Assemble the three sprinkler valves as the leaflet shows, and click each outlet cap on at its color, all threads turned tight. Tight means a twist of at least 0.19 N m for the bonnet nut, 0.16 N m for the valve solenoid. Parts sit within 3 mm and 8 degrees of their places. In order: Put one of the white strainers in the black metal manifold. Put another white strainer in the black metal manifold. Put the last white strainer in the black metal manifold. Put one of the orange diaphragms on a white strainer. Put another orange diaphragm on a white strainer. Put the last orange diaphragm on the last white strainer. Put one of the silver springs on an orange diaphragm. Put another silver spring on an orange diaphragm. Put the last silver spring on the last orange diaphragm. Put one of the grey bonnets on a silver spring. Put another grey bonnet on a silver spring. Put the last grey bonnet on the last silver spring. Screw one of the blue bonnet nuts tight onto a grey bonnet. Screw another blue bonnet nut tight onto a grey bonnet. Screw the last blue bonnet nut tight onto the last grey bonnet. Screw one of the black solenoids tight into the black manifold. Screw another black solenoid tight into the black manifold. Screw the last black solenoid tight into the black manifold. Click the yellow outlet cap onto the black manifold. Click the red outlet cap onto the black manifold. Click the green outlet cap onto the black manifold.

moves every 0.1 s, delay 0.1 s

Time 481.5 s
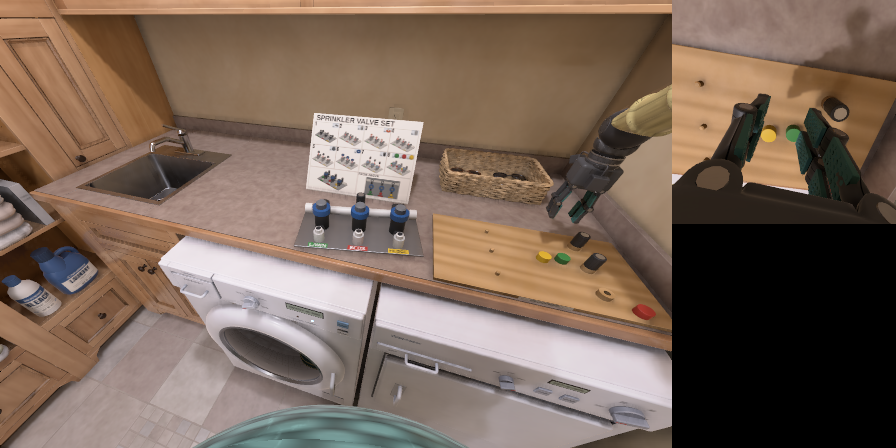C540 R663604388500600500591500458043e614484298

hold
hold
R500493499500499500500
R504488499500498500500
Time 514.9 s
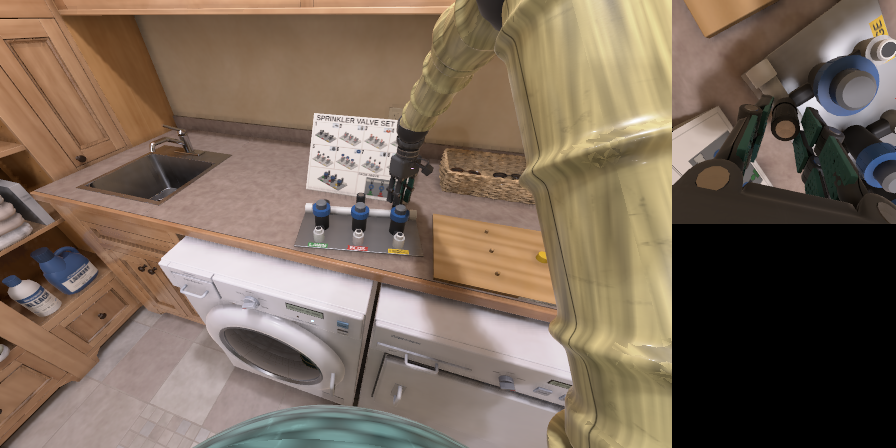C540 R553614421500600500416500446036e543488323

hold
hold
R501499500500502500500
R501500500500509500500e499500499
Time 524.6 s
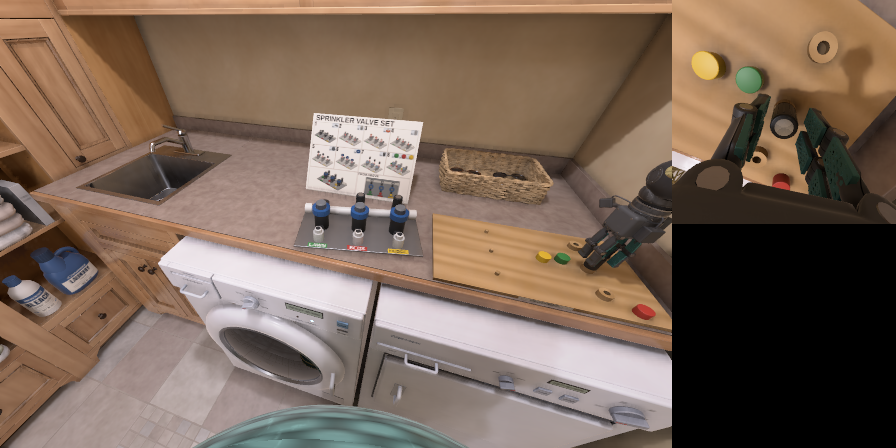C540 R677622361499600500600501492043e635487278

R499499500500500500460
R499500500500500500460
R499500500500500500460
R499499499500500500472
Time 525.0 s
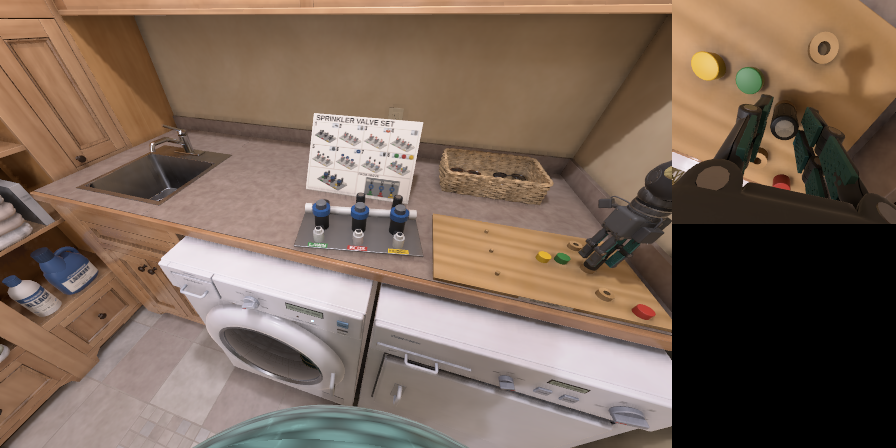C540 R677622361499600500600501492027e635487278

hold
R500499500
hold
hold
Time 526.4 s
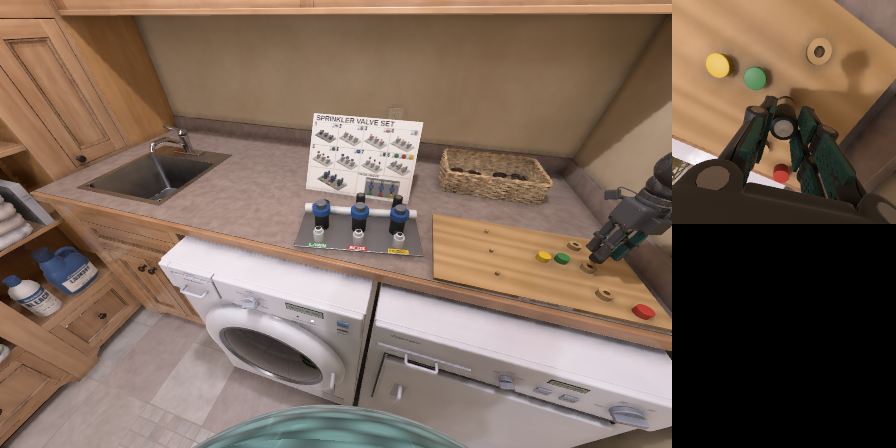C540 R676615361500600500600500494027e633484275

R464489514500479500500
R456489516500475500500e496496499
R451490518500472500500e496497500
R450491519500471500500e496498502
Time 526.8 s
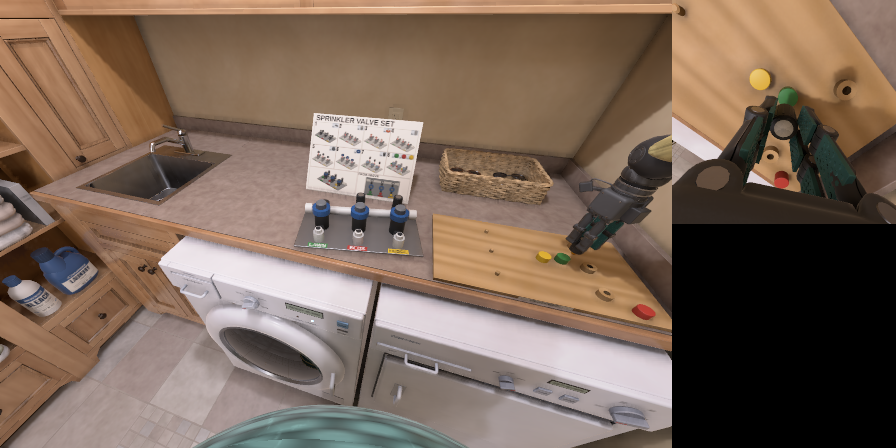C540 R662611367500600500597500523027e631482275

R449491520500471501500
R450491520500471501500
R450492519500470501500
R450491519501471501500
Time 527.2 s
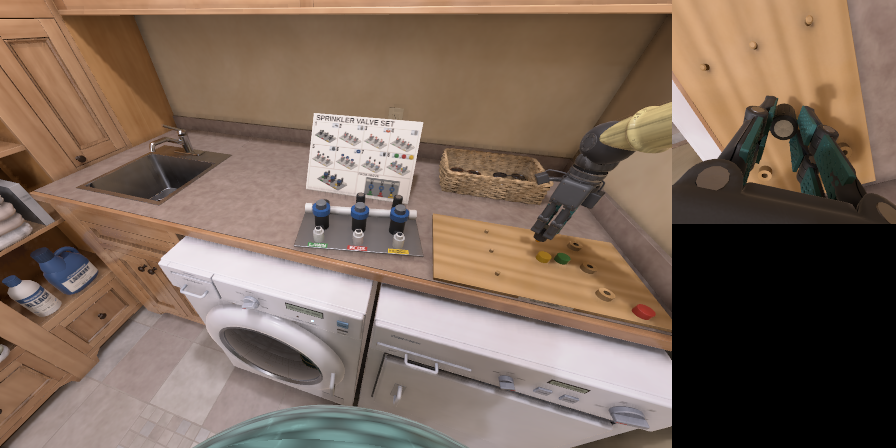C540 R641607375500600499578500563027e628481277

R450491520501471501500
R450491519500471501500
R450491519500471500500
R450490520501472501500
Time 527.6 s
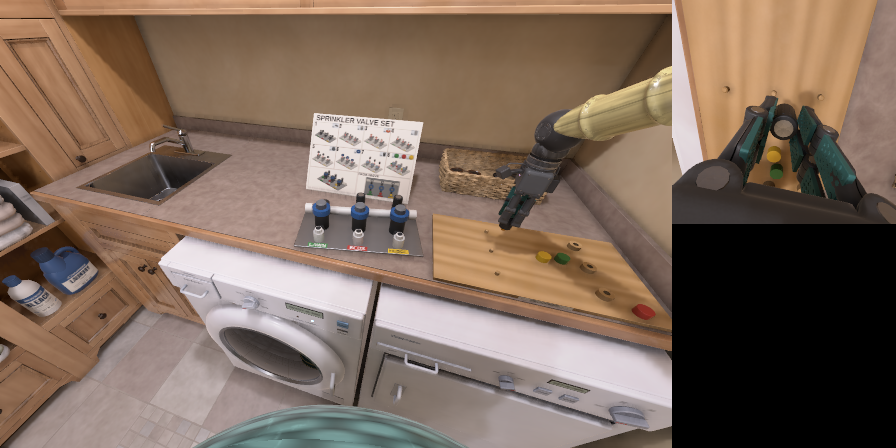C540 R616603385500600499538500592027e624482284

R450490519501472501500e495507516
R450489519500472501500e494507517
R451489518500472500500e491506519
R450488519501472501500
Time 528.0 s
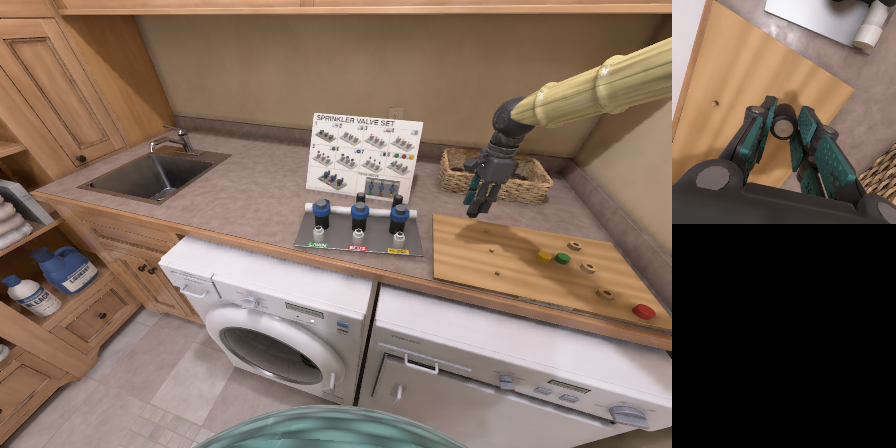C540 R597599393500600500502500600027e622484290

R450488519501472501500
R450489518500472501500
R450491518500472500500
R450493518500472500500
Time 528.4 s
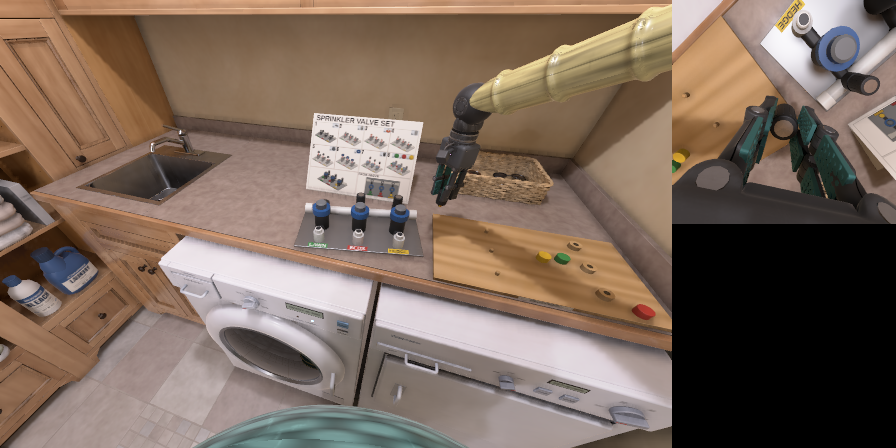C540 R576594401500600500460500592027e616486300

R449495518501472501500
R449498517501472501500
R449501516500471501500
R448503516500470501500e480517528
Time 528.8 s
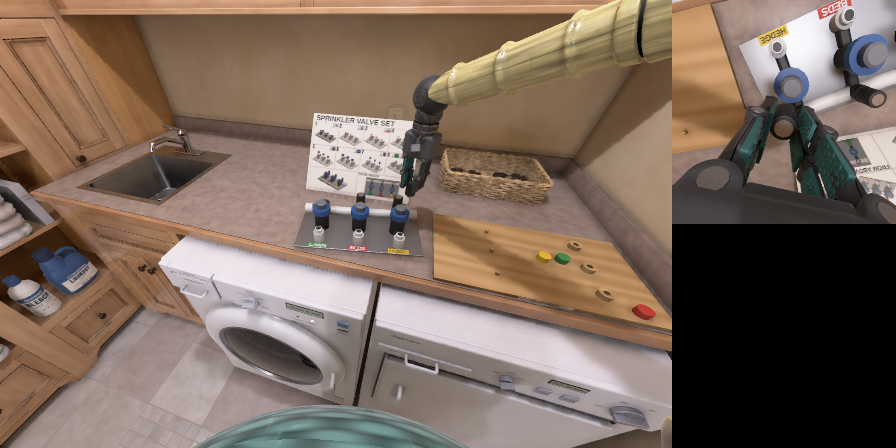C540 R551592410500600500422500563027e604492314

R448505516501471501500e479518528
R449507516501471501500e476519528
R450508515501471500500e474519527
R449510515501471500500
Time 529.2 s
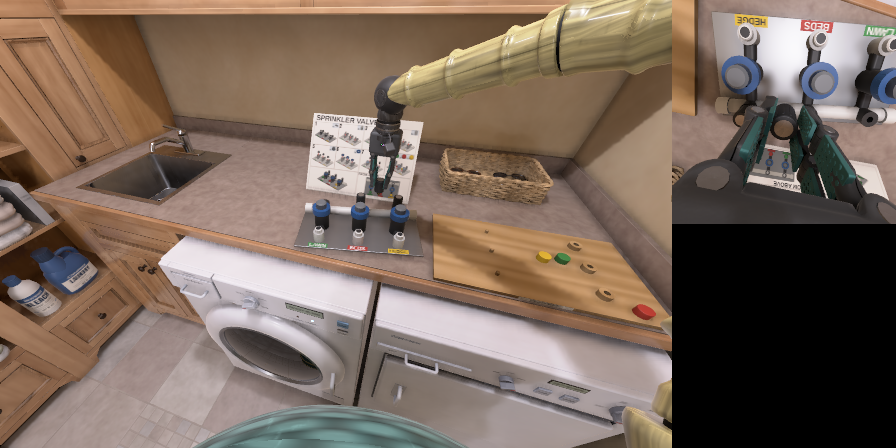C540 R532594416500600500404500528027e597498323

R449510515501471501500
R451511514500471501500
R454511513500473501500
R460511511501477500500
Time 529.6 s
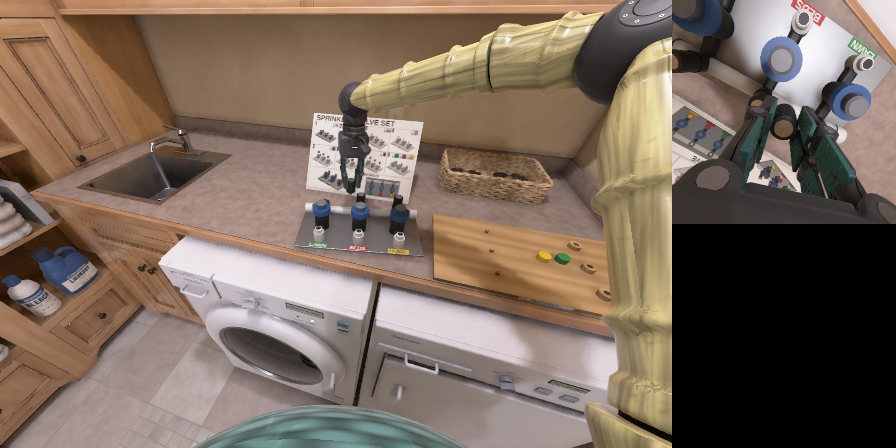C540 R510599423500600499401500484027e584507334

R466511510501480500500
R472509507501484501500
R479509506501488501500
R488507504500492500500
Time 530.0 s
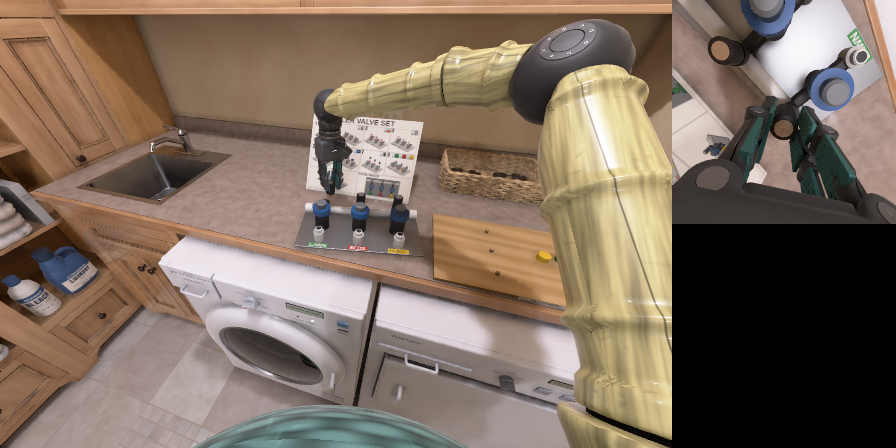C540 R494604427500600500412500453027e572516342

R493506501500496500500
Re501504502
hold
hold
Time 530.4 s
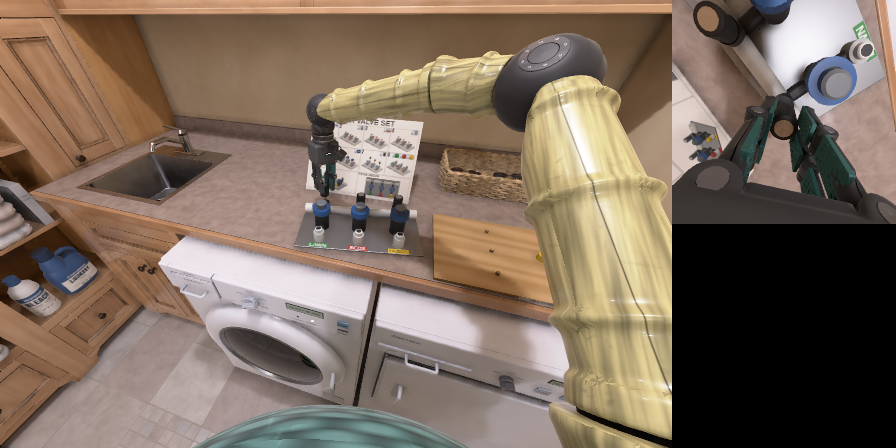C540 R491606428500600500415500448027e571518343

R500500500
hold
hold
R501500500
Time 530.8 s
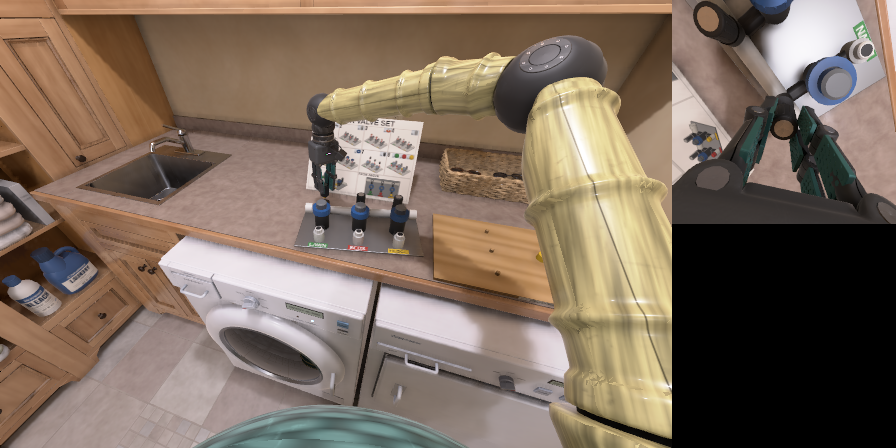C540 R491606428500600500415500448027e571518343

R502500500
R501500500
R499500500
hold
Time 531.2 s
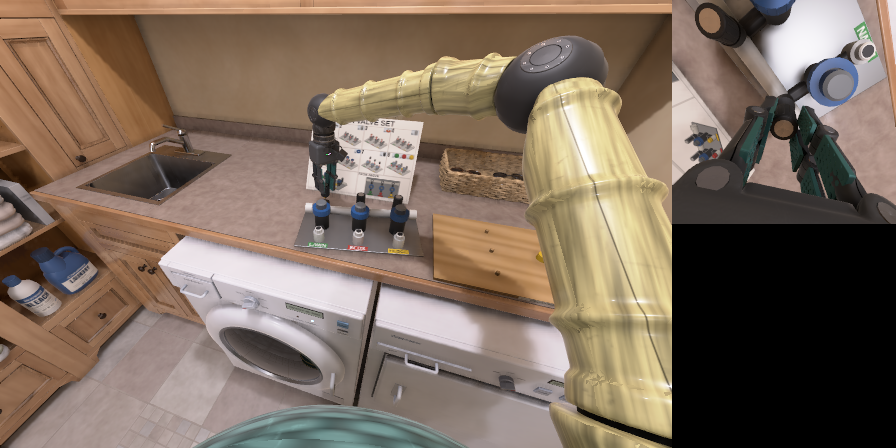C540 R491606428500600500415500448027e571518343

hold
R500504500
R499509500
R499512500
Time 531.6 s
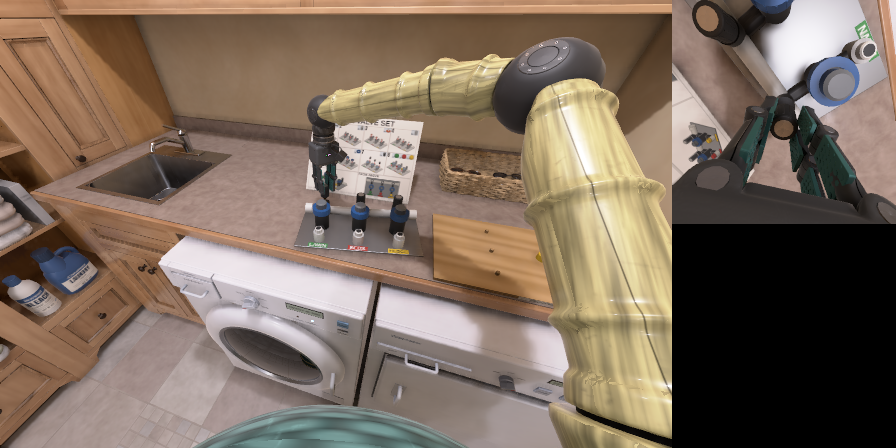C540 R491608428500600500415500448027e570519344

R499512500
R500509499
R500505499
R500502500
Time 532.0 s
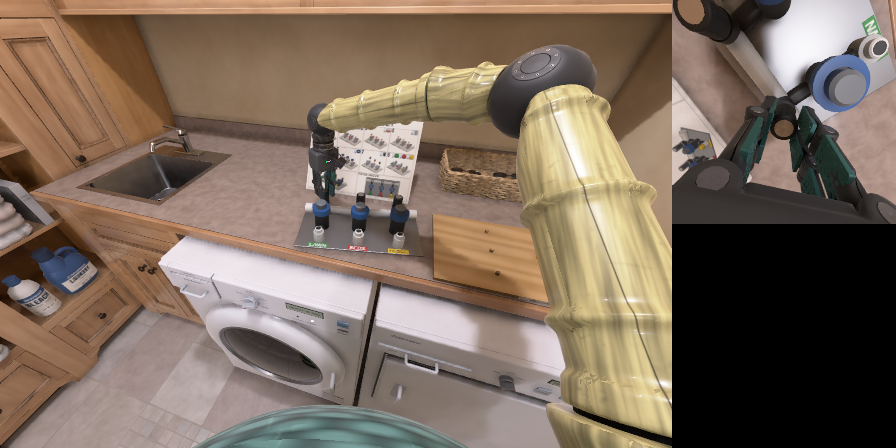C540 R491612428500600500415500448027e570520345

hold
hold
R500502500500511500500
R500502500500524500500
R500503500500539500500
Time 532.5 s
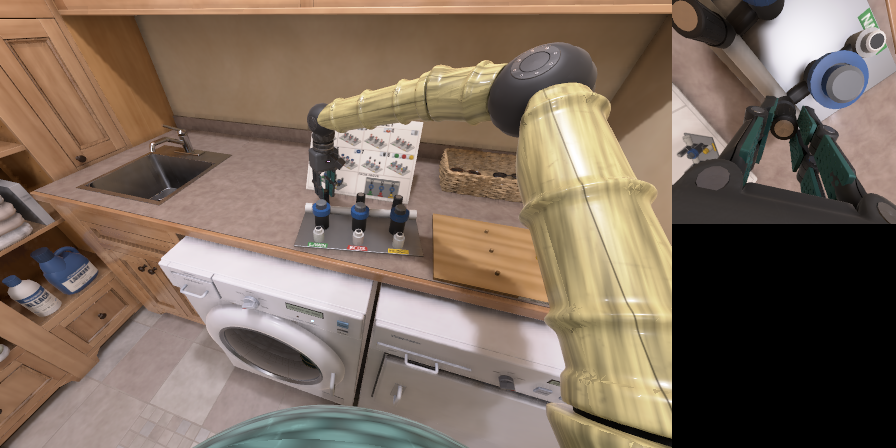C540 R491612428500600500409500458027e570520345

R500503500499550500500e487488495
R500503500499555499500
R500503500499555499500
R500503500499556499500
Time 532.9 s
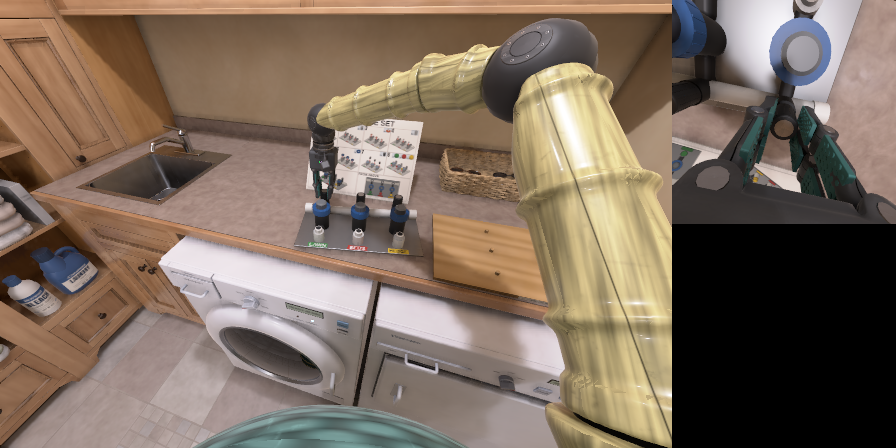C540 R491612429499600500404499529027e564514342

R500503500499556499500e479486493
R500503500499556499500
R500503500499556499500
R500503500499556499500
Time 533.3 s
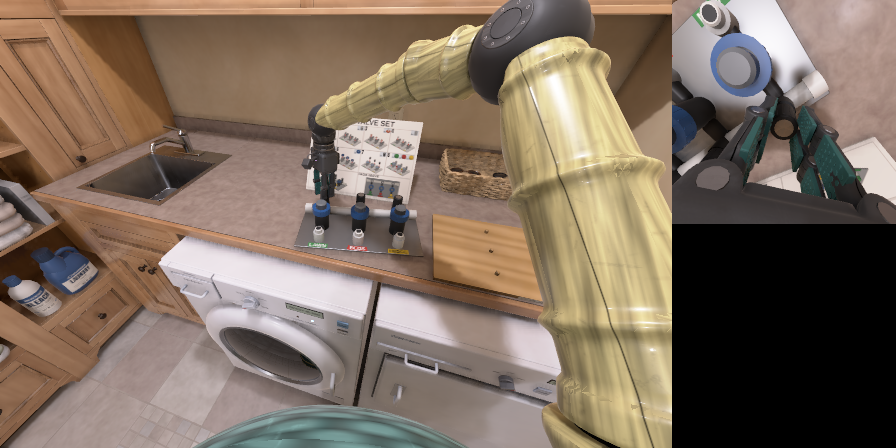C540 R491612429499600500457499590027e555507339

R500503500499556499500
R500503500499556499500
R500503500498555499500
R500503500498555499500
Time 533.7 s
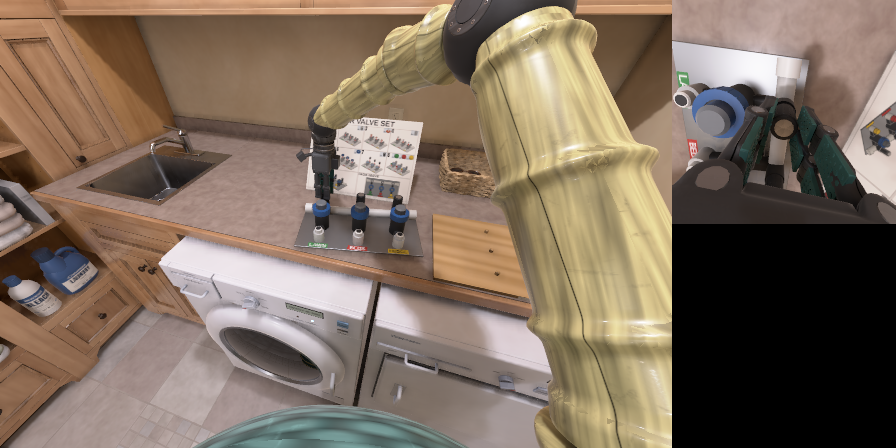C540 R491612429499600501538499593027e544501334

R500503500498556499500
R500504500498556499500e470498492
R500504500498555499500e471500492
R500503500499552499500e476501493
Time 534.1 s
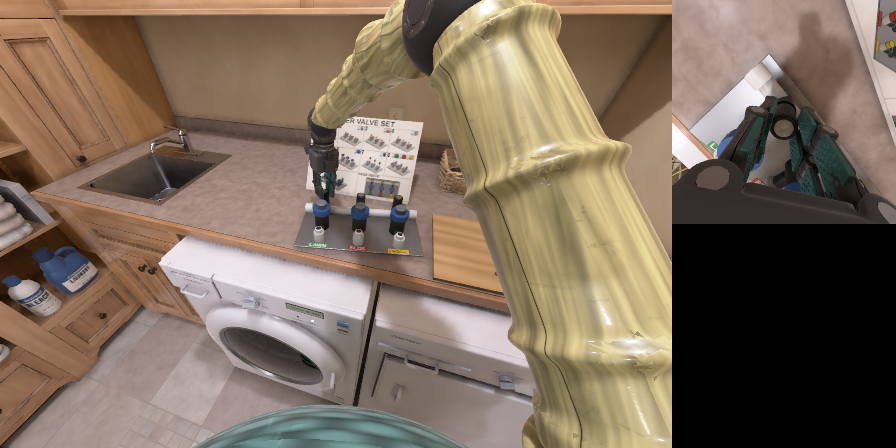C540 R491612429499600500597500526027e528498329

R500503500499549499500e488501497
R500503500499547500500e496501500
R501503500499547500500e497502501
R500503500499547499500e499502501
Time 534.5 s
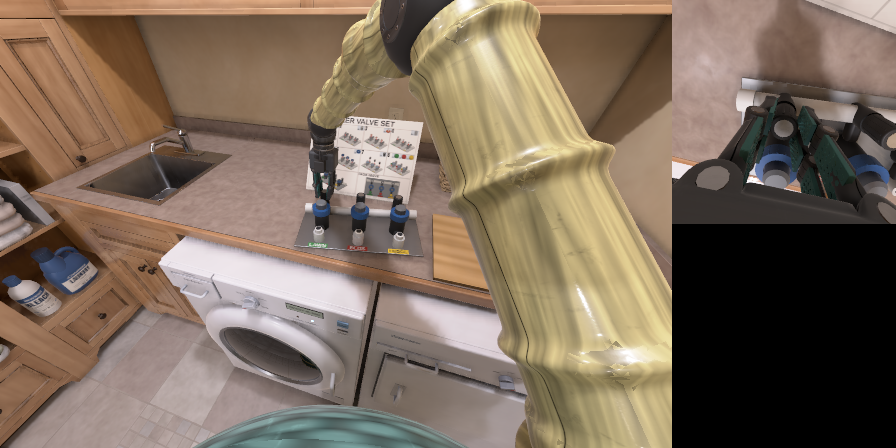C540 R491612429500600501590501456027e525498328

R500503500499547500500e501502502
R500503500499546500500e500502502
R500503500499546499500e499502501
R500503500499547500500e500502502
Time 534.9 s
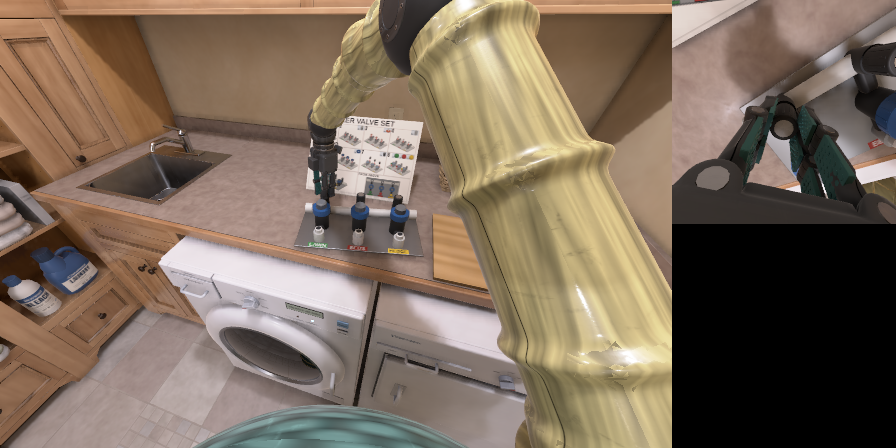C540 R491612429500600501542501409027e525498328

R500503500499547500500e500502502
R500503500499546500500e500502502
R500503500499546500500e499503502
R501503500498547500500e500503502
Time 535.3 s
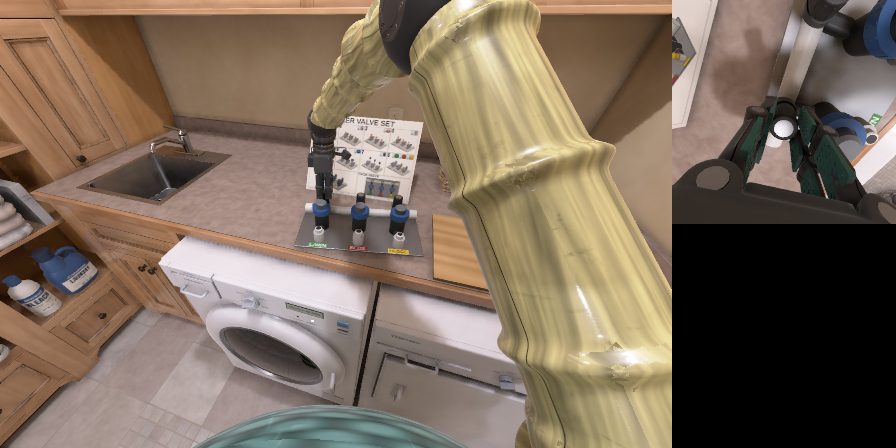C540 R491612429500600501483501402027e525498328

R501503501498547500500e502503503
R501503501498541500500e505503504
R501503501499532500500e501503502
R501503501499521500500
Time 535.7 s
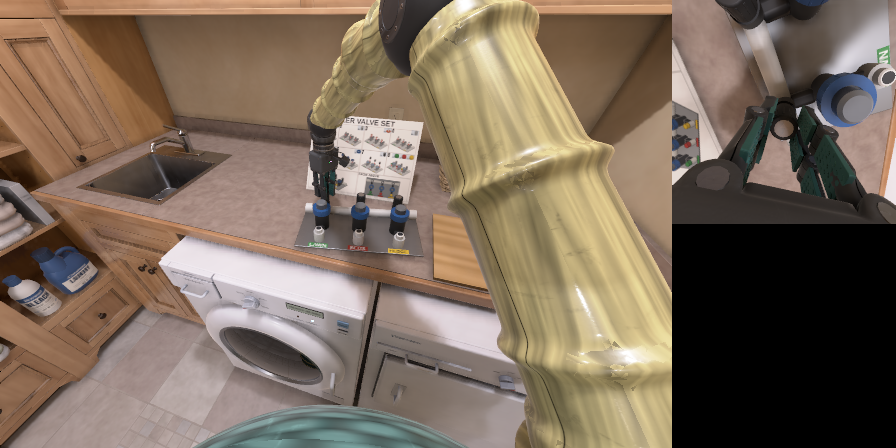C540 R491612429500600501428501431027e525498328

hold
hold
R502503501499501500510
R501503501499501500509
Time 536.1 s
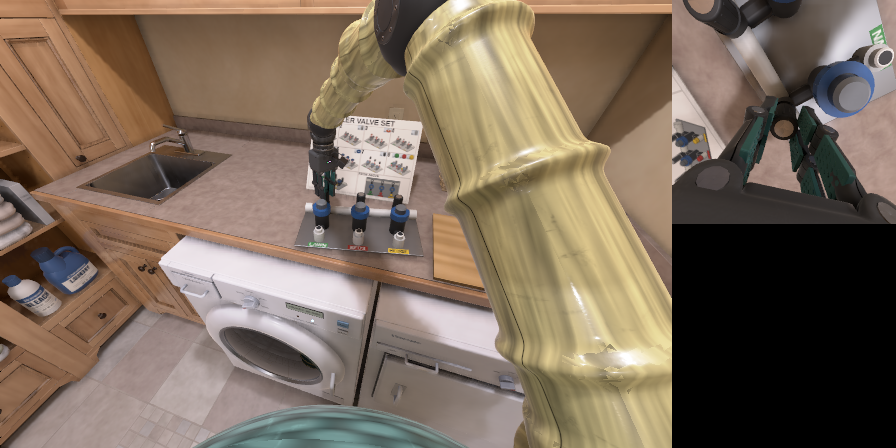C540 R491612429500600501420500440027e524498327

hold
hold
hold
R500500499500493500500
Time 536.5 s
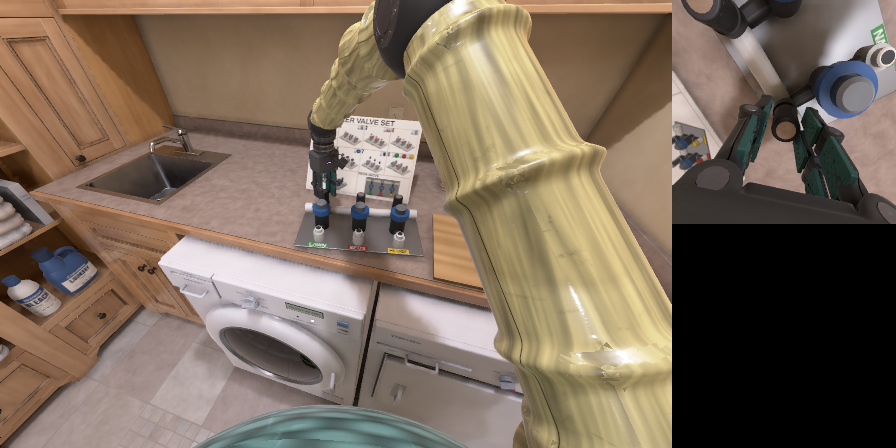C540 R491613429500600500419500441036e523499328

R500500500500483501500
R500500500500470501500
R500499499501457500500e526501508
R500499499501450500500
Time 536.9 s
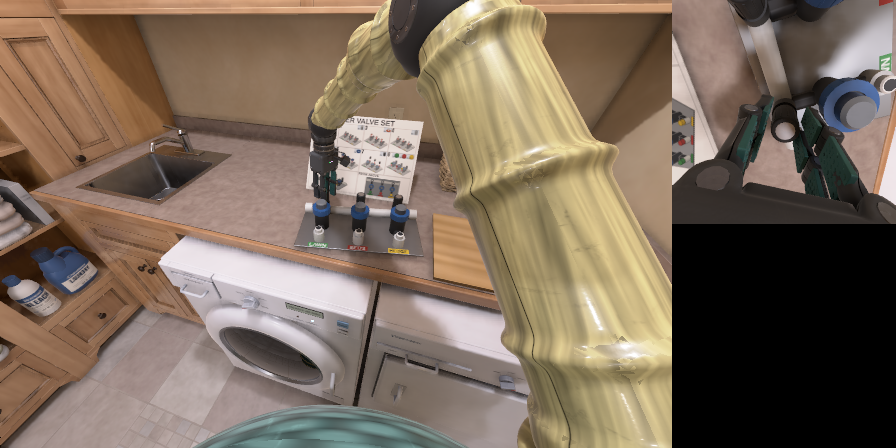C540 R491613428500600500443500418036e527499329

R500499500500449501500
R499500500500449501500
R500500500500449500500e528508511
R500500499500449500500
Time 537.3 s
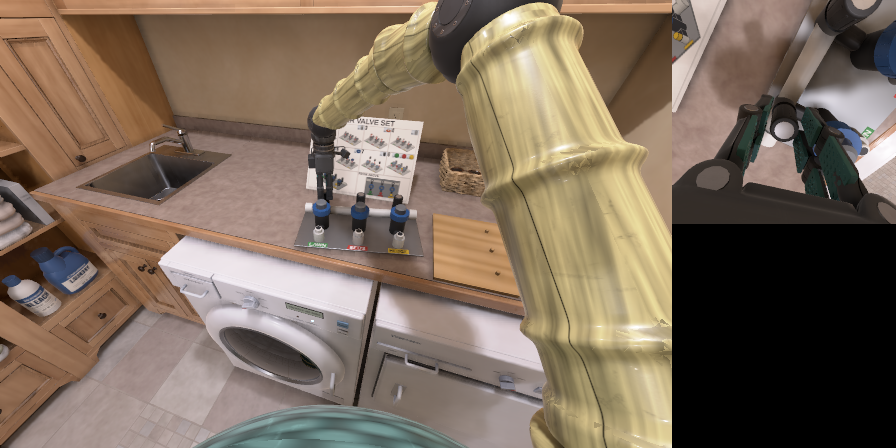C540 R491613428500600500517500401036e540501333

R500500500500449501500
R500500500500449501500e526513509
R500500500500449500500
R500499500501449500500e524514509
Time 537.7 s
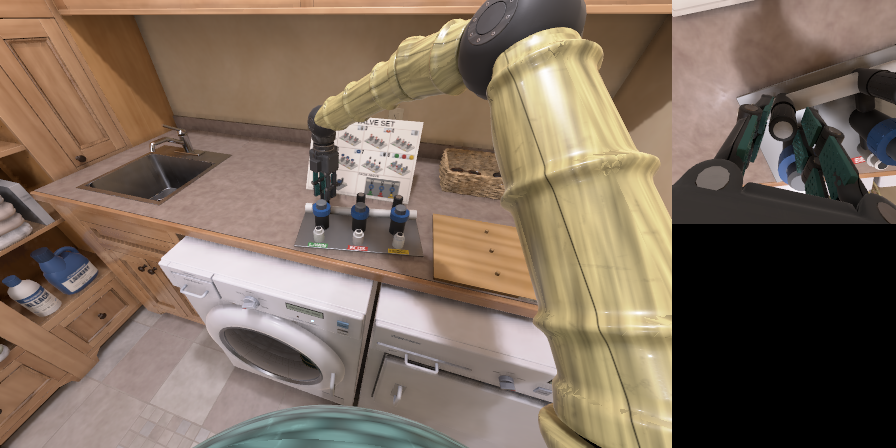C540 R491613428500600500581500441036e551505337

R499499499500449500500
R500500500500449501500
R500501500500449501500e520516508
R499500500500449500500
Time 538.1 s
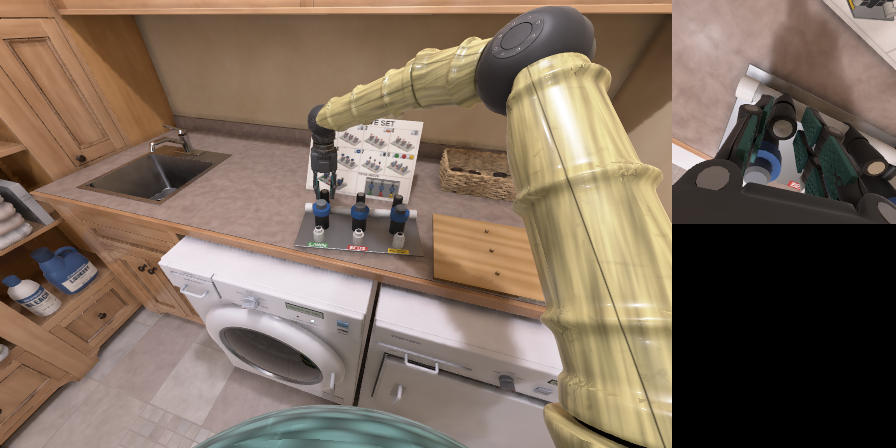C540 R491613429500600500597500524036e563513341

R500500499500449500500e517516508
R499499500501449501500
R500500500500449501500e516517507
R500500499500449500500
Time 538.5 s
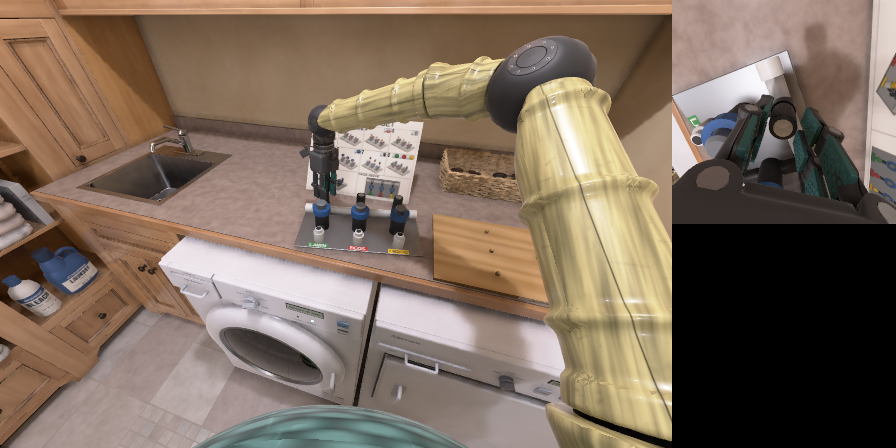C540 R491613429500600500553500585036e569520345

R500500500500449500500e513516505
R499499500501449500500
R499500500500449500500e511517505
R500500500500449501500
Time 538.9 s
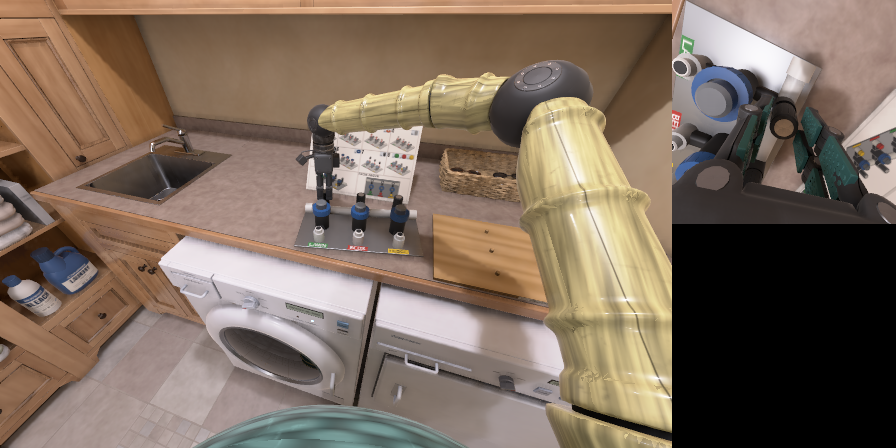C540 R491613428500600500479500598036e574527347

R500501500500449501500
R500500499501456500500e507512504
R499500499500467500500
R500500500500481500500
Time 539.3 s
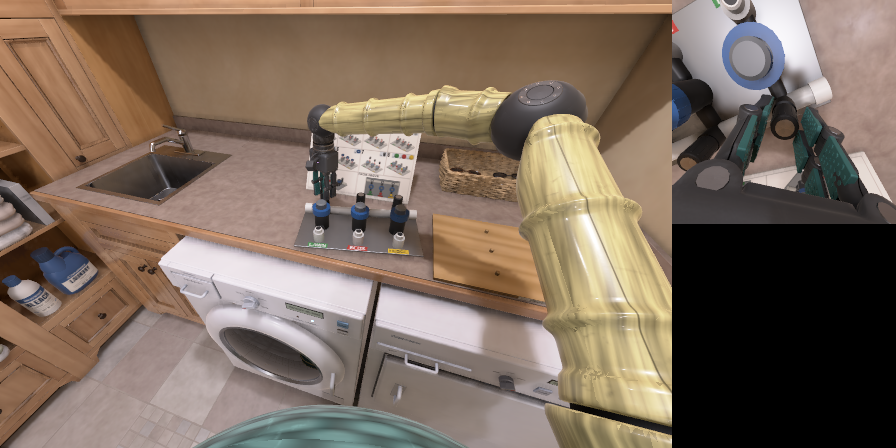C540 R491613428500600500428500569036e577531348

R500500500500493500500
hold
R500499500500500500464
R500500500
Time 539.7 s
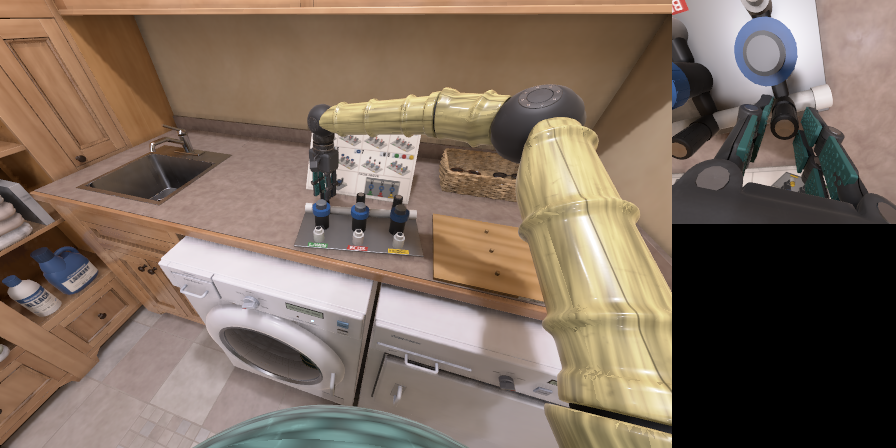C540 R491613428500600500420500561036e578532349

hold
hold
hold
R500500499500507500500
